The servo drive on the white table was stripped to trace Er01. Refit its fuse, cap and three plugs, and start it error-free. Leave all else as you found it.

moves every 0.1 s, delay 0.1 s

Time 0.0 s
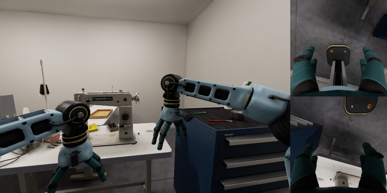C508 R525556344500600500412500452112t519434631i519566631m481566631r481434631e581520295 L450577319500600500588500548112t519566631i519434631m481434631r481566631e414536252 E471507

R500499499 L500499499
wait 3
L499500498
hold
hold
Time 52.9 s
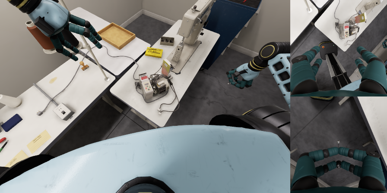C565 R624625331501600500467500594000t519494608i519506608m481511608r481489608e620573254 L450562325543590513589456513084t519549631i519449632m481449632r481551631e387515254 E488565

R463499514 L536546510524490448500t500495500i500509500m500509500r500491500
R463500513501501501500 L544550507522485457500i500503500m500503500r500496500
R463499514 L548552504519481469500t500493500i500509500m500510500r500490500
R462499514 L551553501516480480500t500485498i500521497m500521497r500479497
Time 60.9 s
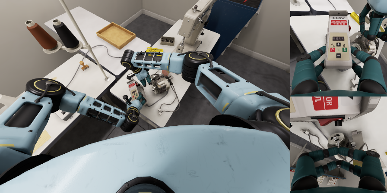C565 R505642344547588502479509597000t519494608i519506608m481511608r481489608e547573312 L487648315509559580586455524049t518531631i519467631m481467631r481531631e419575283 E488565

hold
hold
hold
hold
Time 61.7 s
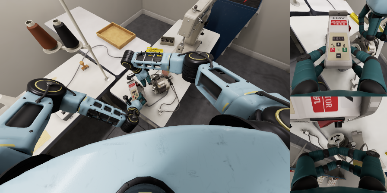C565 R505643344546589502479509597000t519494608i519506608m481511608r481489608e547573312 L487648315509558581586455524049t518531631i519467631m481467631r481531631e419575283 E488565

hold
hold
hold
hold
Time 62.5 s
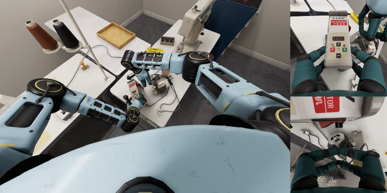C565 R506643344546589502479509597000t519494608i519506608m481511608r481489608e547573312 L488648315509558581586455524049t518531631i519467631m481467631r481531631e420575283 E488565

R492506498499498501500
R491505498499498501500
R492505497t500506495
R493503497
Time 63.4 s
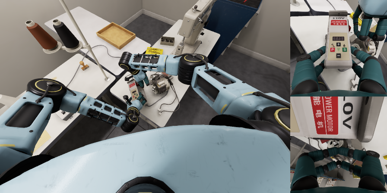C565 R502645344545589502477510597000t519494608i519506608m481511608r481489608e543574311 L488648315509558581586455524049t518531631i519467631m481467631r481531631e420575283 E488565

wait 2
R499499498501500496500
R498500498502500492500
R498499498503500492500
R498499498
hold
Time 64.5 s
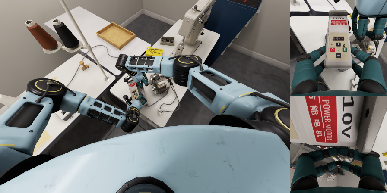C565 R501645344552585504478509597000t519494608i519506608m481511608r481489608e538574310 L488648315509558581586455524049t518531631i519467631m481467631r481531631e419575283 E488565

hold
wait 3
R501500499499500500500t500506496i500487485
hold
hold
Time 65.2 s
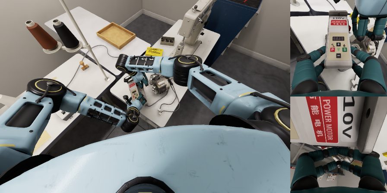C565 R501645344552585504478509597000t519494608i519506608m481511608r481489608e538574310 L488648315509558581586455524049t518531631i519467631m481467631r481531631e420575283 E488565

R500500498
hold
R499500498
R499500498
R498500498
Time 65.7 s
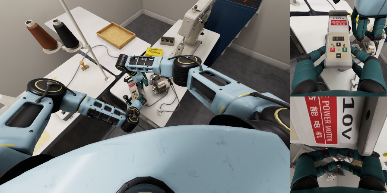C565 R501646344552585503478510597000t519494608i519506608m481511608r481489608e538575309 L488648315509558581586455524049t518531631i519467631m481467631r481531631e420575283 E488565

R498500497
R497501497
R496501497
L501497498503501500500
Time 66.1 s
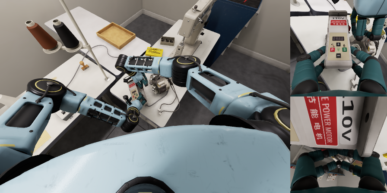C565 R500646344552585503478510597000t519494608i519506608m481511608r481489608e536575309 L487648315508559581586455524049t519531631i519466631m481466631r481531631e420575283 E488565

hold
hold
hold
hold
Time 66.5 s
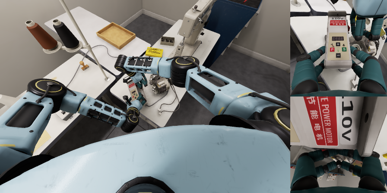C565 R500646344552585503478510597000t519494608i519506608m481511608r481489608e536575309 L487648315508558581586455524049t519530631i519466631m481466631r481531631e420576283 E488565

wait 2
R501498498
R503497499
R505496499
R506496500
Lt500479493i500537486r500468488
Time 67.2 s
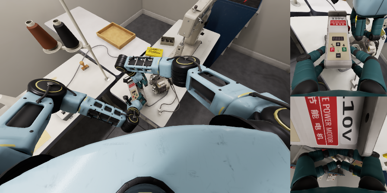C565 R500646344552586503478510597000t519494608i519506608m481511608r481489608e537575309 L488648315509558581586455523049t519530631i519466631m481466631r481531631e420576283 E488565

hold
hold
hold
hold
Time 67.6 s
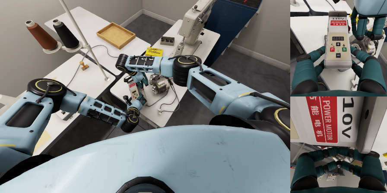C565 R501645344552585503478510597000t519494608i519506608m481511608r481489608e538575309 L488648315509558581586455523049t518531631i519466631m481466631r481531631e420575283 E488565

hold
hold
R501499498
R501500498
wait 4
Rt500506497
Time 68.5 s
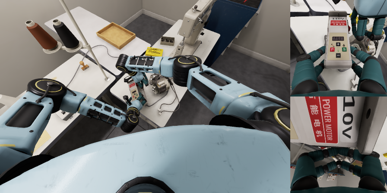C565 R501646344552585503478510597000t519494608i519506608m481511608r481489608e538575309 L488648315509558581586455523049t518531631i519466631m481466631r481531631e420575283 E488565

hold
hold
R500499498
R500499497
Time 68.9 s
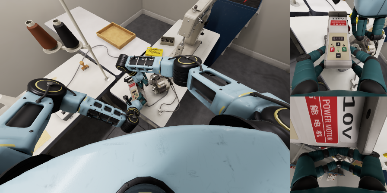C565 R501646344552585503478510597000t519494608i519506608m481511608r481489608e538575309 L488648315509558581586455523049t518531631i519466631m481466631r481531631e420575283 E488565

hold
hold
R500499498
hold
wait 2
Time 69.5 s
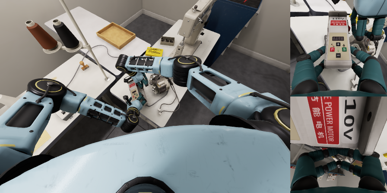C565 R501646344552585503478510597000t519494608i519506608m481511608r481489608e538575309 L488648315509558581586455523049t518531631i519466631m481466631r481531631e420575283 E488565

hold
hold
hold
hold
R500498499
hold
hold
R501498498
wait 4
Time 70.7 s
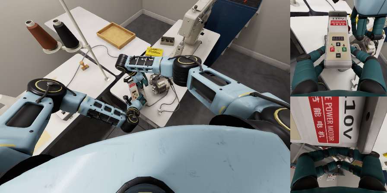C565 R501645344552585503478510597000t519494608i519506608m481511608r481489608e538575309 L488648315509558581586455523049t518531631i519466631m481466631r481531631e420575283 E488565

hold
hold
hold
R500500498
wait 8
R500499498
hold
R499500498
hold
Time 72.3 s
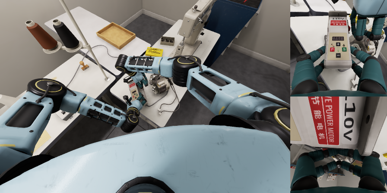C565 R500646343552585503478510597000t519494608i519506608m481511608r481489608e538575309 L488648315509558581586455523049t518531631i519466631m481466631r481531631e420575283 E488565

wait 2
R500500498
R499500498
hold
R498500498
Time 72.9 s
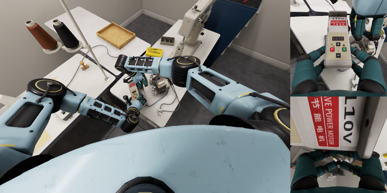C565 R500646343552585503478510597000t519494608i519506608m481511608r481489608e537575309 L488648315509558581586455523049t518531631i519466631m481466631r481531631e420575283 E488565

hold
R499500498
hold
R500499498
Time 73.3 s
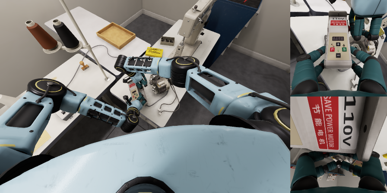C565 R499646343552585503478510597000t519494608i519506608m481511608r481489608e536575308 L488648315509558581586455523049t518531631i519466631m481466631r481531631e420575283 E488565

R500499498
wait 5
Rt500503499i500490488m500490493r500510493
Rt500501501i500492491m500492495r500508495
Rt500500501i500494493m500494497r500506497
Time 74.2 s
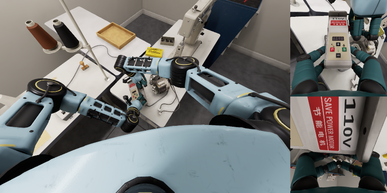C565 R499646343552585503478510597000t519494608i519506608m481511608r481489608e536575308 L488648315509558581586455523049t518531631i519466631m481466631r481531631e420575283 E488565

Rt500502497i500500501m500496497r500504497
Rt500501498i500501502m500496498r500504498
Ri500502502m500497498r500503498
Rt500501499m500497498r500502498
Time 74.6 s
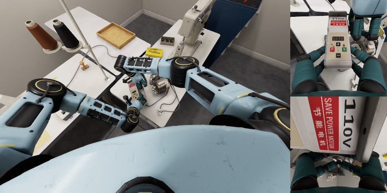C565 R499646343552585503478510597000t519493609i519504606m481512609r481488609e536575308 L488648315509558581586455523049t518531631i519466631m481466631r481531631e420575283 E488565

Rt500501499m500498498
Ri500501501r500502498
R501497499m500498499r500502499
R502494499t500500499m500498499
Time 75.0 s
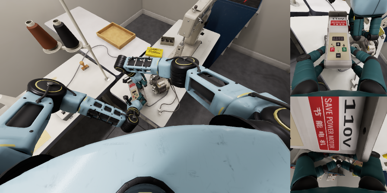C565 R499646343552586503478510597000t519492609i519506606m481512609r481487609e536575308 L488648315509558581586455523049t518531631i519466631m481466631r481531631e420575283 E488565

R506486500i500501501
R513475502500499501500
R514470502498492501500r500502499 L500498498503499498500
R508473500496483501500t500501500i500501501m500499499 L500498497504499494500e493506494
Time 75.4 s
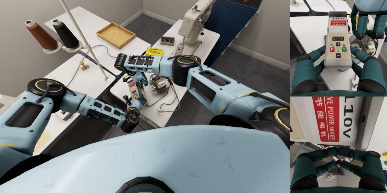C565 R500643343552586503477510597000t519492608i519506607m481513609r481487609e539574310 L488648315509558581586454523049t518531631i519466631m481466631r481531631e420575283 E488565

R500482496493474500500 L499498496506498491500e487513488
R492490493492468500500 L498498495507498489500e485516485
R489496492491466500500m500498499 L496499495508498489500e487516485
R487499492491465500500 L497500495508498488500e488515485
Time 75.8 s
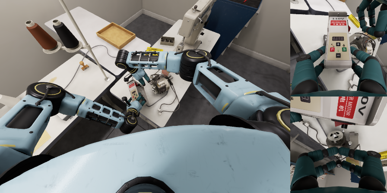C565 R501637343549587511452515587000t519492609i519507607m481513609r481487609e545570313 L487648315512554583581446523049t518531631i519466631m481466631r481531631e416580280 E488565

R487501493491465500500 L498501495508498488500e488518482
R487501493491465500500 L499502495508497488500e489518482
R487502493490465501500 L498502495508497488500e491517483
R486501492490464501500 L498502495508498488500
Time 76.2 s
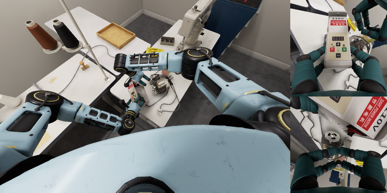C565 R497637342544588519427522565000t519492609i519507607m481513609r481487609e545569313 L487649314516548587574437521049t518531631i519466631m481466631r481531631e413584276 E488565

R487501492490464501500e505493503 L498503495508498488500
R487501493491464500500e504492503 L499504495508498488500e497512488
R488501493491465500500e504492503 L499504495507498488500e496516483
R488502493491465500500 L499504495507498488500e496517481
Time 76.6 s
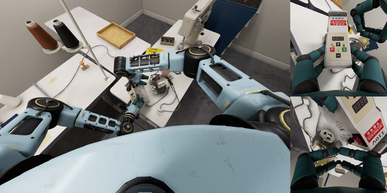C565 R492638340533591526407527525000t519492609i519507607m481513609r481487609e547567314 L486650313519539590564425518049t518530631i519466631m481466631r481531631e412589271 E488565

R488501493491465500500 L499504495508498489500e498515483
R488501493491465500500 L499504496508497489500
R489501493492465500500 L499504496508497488500
R489501493492465500500 L500504496508498488500
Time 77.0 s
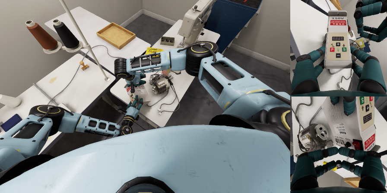C565 R489639339525593527404528492000t519492609i519507607m481513609r481487609e548566315 L486652313521532592555418516049t518530631i519466631m481466631r481531631e411592267 E488565

R489501493492464500500 L500504496508498488500
R489501493492464499500 L499504495508498488500
R490501493492464499500 L499504495507498488500
R490501493493464498500 L499504495507498488500
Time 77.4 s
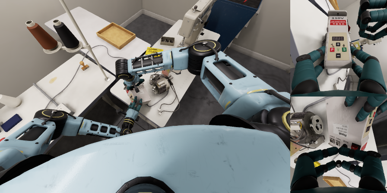C565 R485639337515595527415526454000t519492609i519507607m481513609r481487609e549565315 L486654312522523595544411512049t519530631i519466631m481466631r481531631e413596264 E488565

R491501494493464499500 L500504496508498488500
R491501494493464498500 L500504496508497488500
R492500494493464498500 L500504496508497488500
R492500493494464498500e500496501 L499504496508497488500
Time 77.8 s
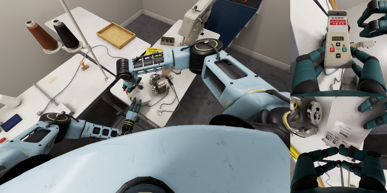C565 R481640335507597523439523424000t519492609i519507607m481513609r481487609e550564316 L485656311522515596532406507049t519530630i519466631m481466631r481531631e415599261 E488565

R491500493494464498500e499495501 L500504496508498489500t500480495m499536489r499468489
R492501493494464498500e498495501 L500504497507498489500
R491501494494464498500 L500505497507498490500
R492501494494464498500 L500505497507498490500
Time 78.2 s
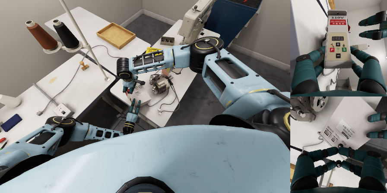C565 R478640333502598518473518405000t519492609i519507607m481513609r481487609e550563316 L485657310521506598520402502049t519530631i519466631m481466631r481531631e418602259 E488565

R492501494494464498500 L500505496507498490500
R492501493495464498500 L500504497506498491500
R492502493495464498500 L501503497506499493500
R492504493495464498500 L501503498505499494500
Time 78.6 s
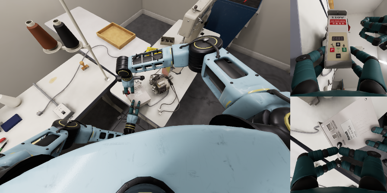C565 R476641332498599511511512401000t519492609i519507607m481513609r481487609e549562316 L485659310519499598510401498049t519530631i519466631m481466631r481531631e422605257 E488565

R493510494495469498500 L501503498505499495500
R495518495496477499500 L501503498504499495500
R497519496498486500500
R499515497499493500500
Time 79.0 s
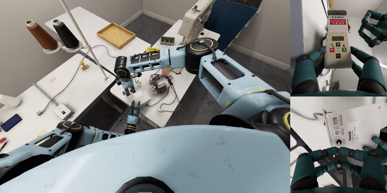C565 R473644330498600505544506411000t519492609i519507607m481513609r481487609e546564315 L485661310518495598504400495049t519530631i519466631m481466631r481531631e425607255 E488565

hold
L500498499
hold
hold
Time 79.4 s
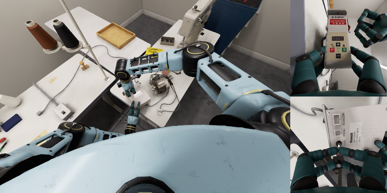C565 R473647330498600504550505413000t519492609i519507607m481513609r481487609e545566314 L485662309517495598502400494049t519530631i519466631m481466631r481531631e425607255 E488565

R501499499
hold
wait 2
R499502499500499500500
R498505499499497500500 L501498499503500500500
